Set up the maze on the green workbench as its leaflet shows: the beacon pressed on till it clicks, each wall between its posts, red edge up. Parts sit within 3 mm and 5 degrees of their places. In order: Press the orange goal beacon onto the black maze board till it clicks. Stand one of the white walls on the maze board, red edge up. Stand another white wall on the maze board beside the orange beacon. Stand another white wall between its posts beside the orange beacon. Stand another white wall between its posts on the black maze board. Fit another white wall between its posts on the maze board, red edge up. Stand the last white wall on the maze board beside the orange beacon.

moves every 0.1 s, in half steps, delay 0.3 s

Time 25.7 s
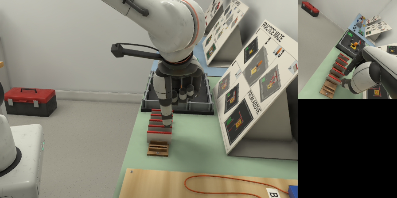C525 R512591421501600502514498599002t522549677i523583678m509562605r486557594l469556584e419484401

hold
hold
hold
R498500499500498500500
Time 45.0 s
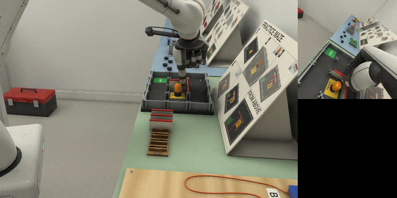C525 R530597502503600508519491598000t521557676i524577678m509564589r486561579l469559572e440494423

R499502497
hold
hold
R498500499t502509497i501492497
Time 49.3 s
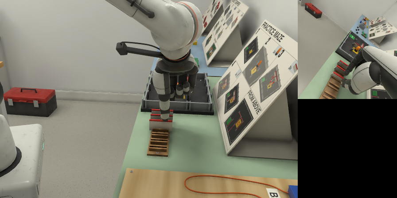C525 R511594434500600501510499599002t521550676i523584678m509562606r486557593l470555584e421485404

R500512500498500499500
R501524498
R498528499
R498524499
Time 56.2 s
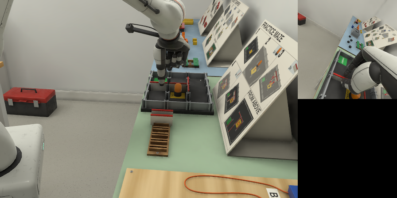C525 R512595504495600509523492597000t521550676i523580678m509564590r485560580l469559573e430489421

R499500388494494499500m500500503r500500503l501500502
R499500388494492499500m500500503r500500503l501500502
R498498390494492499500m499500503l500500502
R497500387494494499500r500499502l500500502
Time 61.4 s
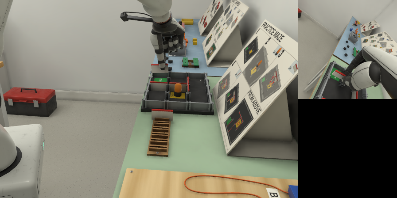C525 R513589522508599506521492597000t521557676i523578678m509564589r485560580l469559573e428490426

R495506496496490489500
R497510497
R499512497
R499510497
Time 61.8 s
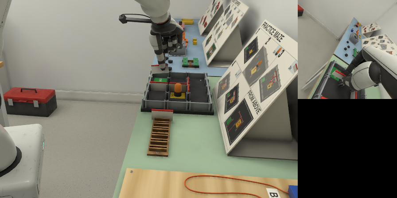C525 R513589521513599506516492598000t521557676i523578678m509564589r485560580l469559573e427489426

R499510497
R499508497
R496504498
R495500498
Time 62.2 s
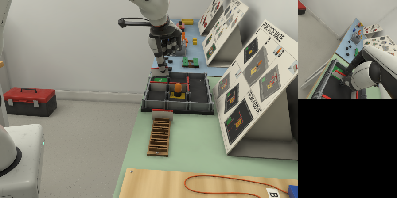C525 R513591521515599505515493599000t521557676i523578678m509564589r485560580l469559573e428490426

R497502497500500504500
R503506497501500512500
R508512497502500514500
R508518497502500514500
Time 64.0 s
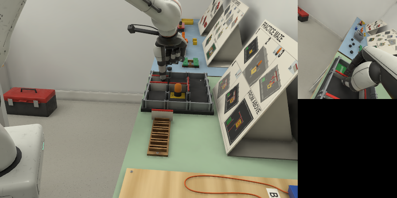C525 R513599521501600506516494599000t521555677i523579678m509564589r485560580l469559573e436494430

R497496497i500501500m500497505r500499502l500499502
Rt501497500i500501500m500496508r500498509l501497507
Rm500499509r500500507l501499505
Rt500499500m500500506r500499505l501499503
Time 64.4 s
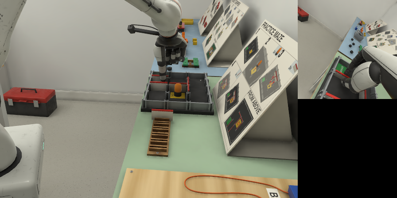C525 R513599521501600506516494599000t521552676i522583678m509564591r486559581l469559573e436494430

Rm500499505r500500503l500500502
Rm500500503r500500503l500500502
R499482497m500500503r500500503l500500502
R499458497m500501502r500500503l501500502
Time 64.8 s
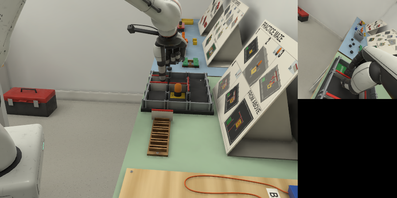C525 R513599521501600506516494599001t521550676i523583678m509561600r486558588l469557579e436494430

R499448478m499501502l501500502
R498462440499498502500m499501502r500499502l501500502
R499482408497498503500l500500502
R500492395497498501500l500499502
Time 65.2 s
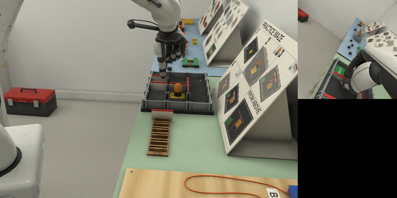C525 R513594521502600506516493599001t521550676i523583678m509561604r486558592l469556582e435493429

R498498394497498501500
R499500393495496502500l501499501
R500500391
R500500391495496502500
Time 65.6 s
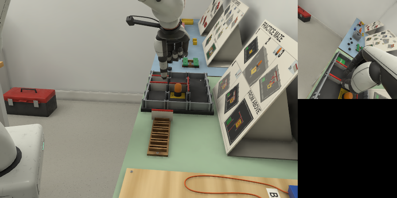C525 R514590502502600506515494599002t521550676i523583678m508562605r486557594l469556584e429489421

R498500390
R498500394495498502500
R499500393495498502500
R500500395495496502500
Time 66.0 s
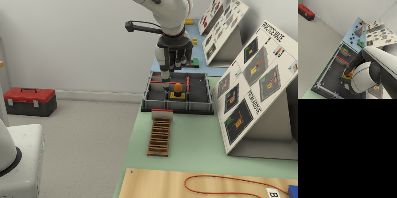C525 R514590479501600504512496599002t521550676i523583678m508562605r486557594l470555585e425486413

R498510410
R499524443
R499526471
R498514490
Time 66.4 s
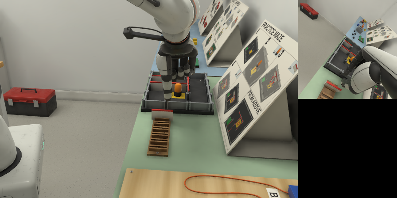C525 R514590456502600503511497599002t521550676i523583678m508562605r486557594l470555585e422485408

hold
R498500499
hold
hold
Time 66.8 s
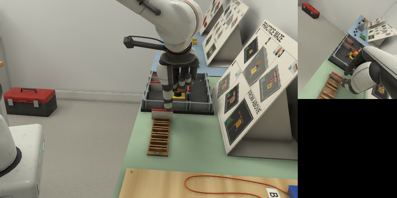C525 R514594451501600502510498599002t521550676i523583678m508562605r486557594l470555585e423485407

hold
R498500499
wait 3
R500512500497498501500
R501524503
R501528503499500502500
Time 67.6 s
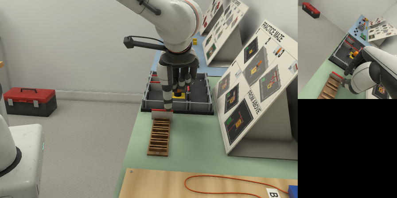C525 R514595451501600501510499599002t521550676i523583678m508562605r486557594l470555585e423485407

R498522499
R499512497
hold
R498498499
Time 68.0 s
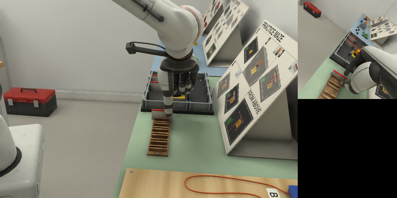C525 R514599451499600500510500600002t521550676i523583678m508562605r486557594l470555585e426486407

hold
Rt500503500i500499500
Rt500505500i500497500
hold
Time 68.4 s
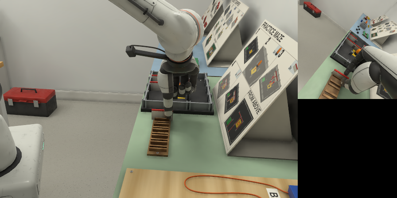C525 R514601451499600500510500600002t521550676i523583678m508562605r486557594l470555585e427487407

R500498500t500504500i500496500
Rt500504500i500496500
Rt500504500
Rt500502499
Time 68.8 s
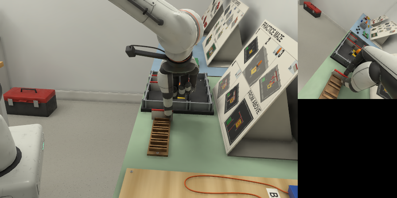C525 R514601451499600500510500600000t521554677i523581678m508562605r486557594l470555585e427486407

R498500499t501509497i502491497m501500497r500501497l500501497
Rt502515494i503484494m501500495r500500496l501500496
Rt502517494i503483493r500500496l501501496
R498494499t502518493i503483493m500500495r500500496l501501496
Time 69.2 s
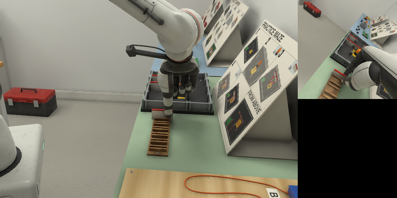C525 R514600451499600500510500600000t521556677i523579678m508562605r486557594l470555585e427487408

R498474499t502517494m500500496r500500496l501501496
R498450499m500500496r500501496
R500428504500502496500m500500496r500501496l500501497
R505418518501502494500m500500496r500501496l500501497
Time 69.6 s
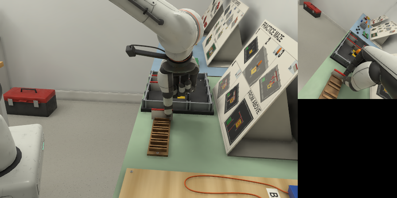C525 R514600451499600500510500600000t522557676i524578678m509562599r486557588l470557579e427487407

R517442547503502493500m500500496r500501496l500501497
R528480576503504493500m500500496r499501497l500501497
R534498591504504491500
R535502594505504489500m500501497r499502498l500501498
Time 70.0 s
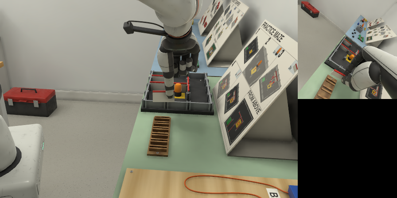C525 R515586453503600500511500599000t522557676i524578678m509562594r486558584l470558576e420484407

R535502590505504489500
R531504584505504489500
R522516560504502491500
R510526531m500501500r500502499
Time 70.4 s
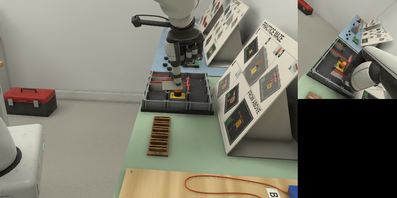C525 R523584474509600502514497599000t522557676i524578678m509563590r486559580l469559572e424486411

R502522510
R499508502503500497500
hold
hold
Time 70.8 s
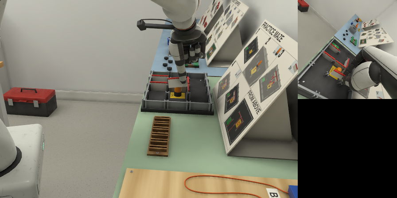C525 R528588485513599503515495599000t522557676i524578678m509564589r486561579l469559572e429488415

R499504497506502496500
R498512495507504494500
R496514494
R497510497503502499500
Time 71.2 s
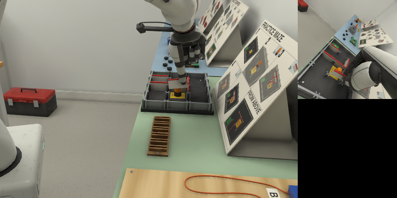C525 R528588485514599504515494599000t522557676i524578678m509564589r486561579l469559572e429488415

R498508499
R498508499500500500500
R496504498
R496502498
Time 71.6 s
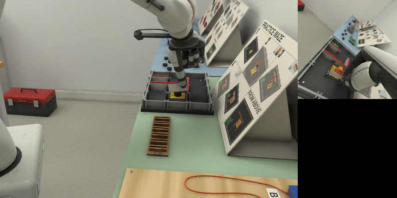C525 R528591485516598507517490598000t522557676i524578678m509564589r486561579l469559572e429488415

R499504497500500504500
R503508497501500512500
R505514498502500514500
R505518498502500514500
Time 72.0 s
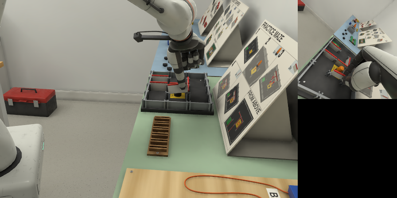C525 R527593485516599507517490598000t522557676i524578678m509564589r486561579l469559572e429488415

R505520498501500512500
R505520498500500509500
R503514499
R499508497t503517494
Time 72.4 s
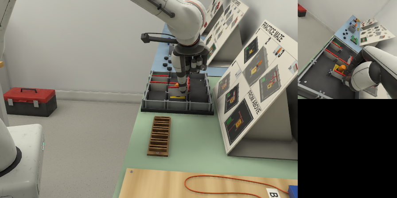C525 R528596484505600508518491598000t522557676i524578678m509564589r486561579l469559572e435490416

hold
R498500499
hold
hold
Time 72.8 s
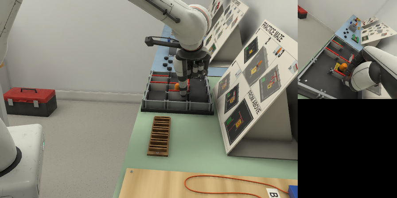C525 R529599484502600508518492598000t522557676i524578678m509564589r486561579l469559572e439492417

R499500497t502513496i501487496
R498498495t501504499i500496499
Rt500499500i500501500
Rt500499500
Rt500498500i500501500
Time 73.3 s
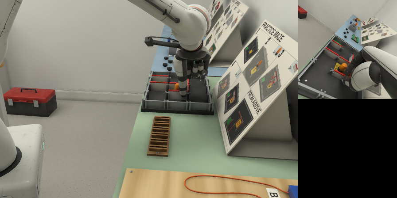C525 R529599484503600508518491598000t522557676i524578678m509564589r486561579l469559572e439492417

Rt500498500i500502500
R499496497i500500499
R499474497t500492500i499507499m500500503r500499502l500499502
R497444497t500487500i498515499m500501506r501495505l501497507
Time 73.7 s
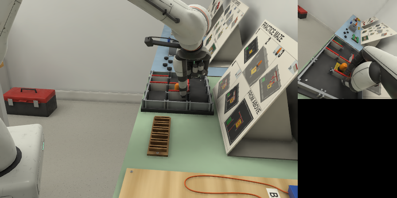C525 R529599484503600508518491598000t521555676i524580678m509564589r486561579l469559572e438492417

R492418483t500482500i498520500m500499506r500499507l500498505
R488404467t500483501i499516501m499498510r500499505l501497505
R485404450i499507501r499502506l501499506
R482406442t500494500m500500503
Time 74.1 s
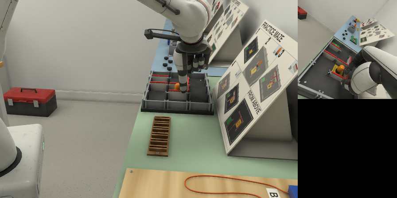C525 R528592483503600508518491598011t521545676i522591677m510564594r486558583l469557576e436491416

R483426449m500500503r500500503l500501504
R487448464498500504500m500500503r500499502l500500502
R492472479m500500503r500499502
R497490492m500500502r500499502l501500501
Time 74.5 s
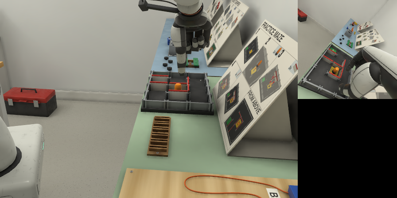C525 R526574474504600509518491598030t521532677i521603678m509562601r486559590l470555582e426486411

Rm500500502r500499502
hold
Rr500499501
hold
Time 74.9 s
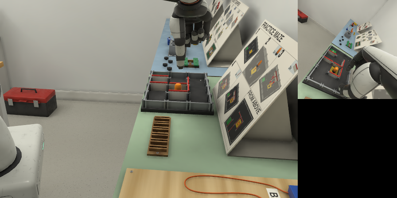C525 R524567470503600508518491598030t521531676i521602678m509562604r486558592l469555584e423485409

R498498499
hold
hold
hold
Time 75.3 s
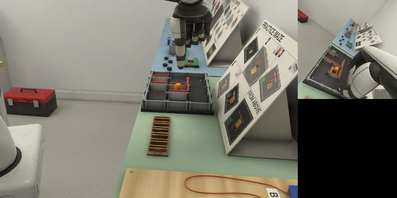C525 R524567470502600508518492598030t521531676i521602678m509562605r486557594l470556584e423485410

hold
hold
hold
hold
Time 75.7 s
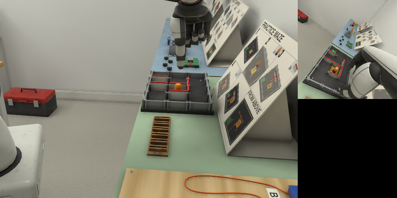C525 R524567470502600508518492598030t521531676i521602678m509562605r486557594l470556584e423485410

done
